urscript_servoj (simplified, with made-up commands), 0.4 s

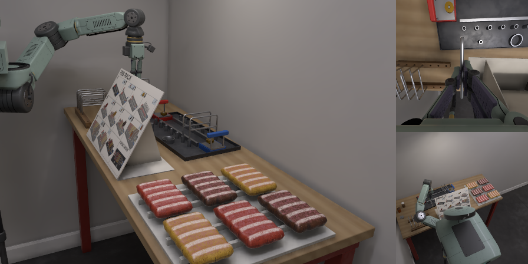R joints -67 117 74 95 60 102 -40, 682 100 199, -1 0 -100, 8 -100 0, 4. Torso joints 612. Base. Camera 275 -1334 505, 42 84 -34, 90 -43 5
servoj([-1.1649, 2.0471, 1.2910, 1.6572, 1.0526, 1.7824, -0.6960])
rq_move(247)
set_torso([0.612])
set_base([0.000, 0.000, 0.0000])

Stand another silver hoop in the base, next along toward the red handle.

servoj([-0.8648, 2.0443, 1.4337, 1.4567, 1.1025, 1.7428, -0.7619])
rq_move(255)
set_base([0.000, 0.000, 0.0001])
